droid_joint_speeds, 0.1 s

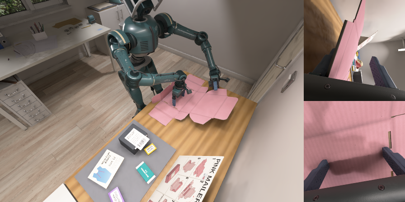R joints 82 23 -99 91 78 -76 63, 480 -66 835, 9 1 -100, 12 -99 0, 109. L joints 76 33 -113 60 49 41 106, 656 104 911, 55 -83 -2, -30 -22 93, 66. Torso joints 374. Base. Camera 843 -676 1621, -47 45 -76, 70 72 -1

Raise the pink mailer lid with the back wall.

[0.00, 0.00, 0.00, 0.00, 0.00, 0.00, 0.00, 0.00, 0.02, 0.07, 0.04, 0.02, -0.32, 0.35, -0.43, 0.49, 0.000, 0.000, 0.000, 0.00]
